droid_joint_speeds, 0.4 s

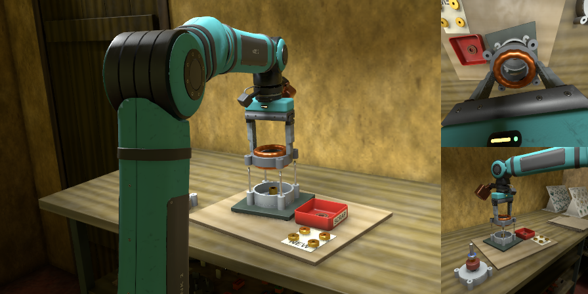R joints -12 7 91 0 82 11, 720 138 163, 0 0 -100, -2 100 0, 87. Camera -375 -445 509, 80 54 -26, 54 -84 -7

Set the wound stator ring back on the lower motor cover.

[0.00, 0.00, 0.03, 0.00, -0.04, 0.00, 0.30]
